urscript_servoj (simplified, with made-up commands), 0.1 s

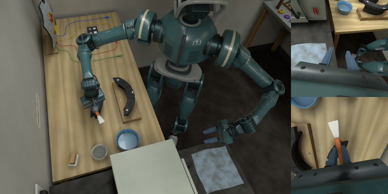R joints 55 62 -57 101 -105 95 -18, 448 -348 122, 0 -1 -100, 78 -63 0, 15. L joints 12 64 -19 111 -80 66 -56, 411 241 126, 18 -69 -70, -97 -24 -1, 40. Torso joints 476. Base. Camera 980 40 1139, -56 -13 -82, -31 95 6
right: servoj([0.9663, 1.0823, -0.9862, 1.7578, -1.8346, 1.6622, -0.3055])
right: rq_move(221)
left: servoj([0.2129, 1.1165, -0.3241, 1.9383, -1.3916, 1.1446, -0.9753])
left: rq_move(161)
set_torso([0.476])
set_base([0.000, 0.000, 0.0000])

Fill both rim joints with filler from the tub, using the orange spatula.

right: servoj([0.9858, 1.0208, -0.9892, 1.7068, -1.8583, 1.6987, -0.1393])
right: rq_move(255)
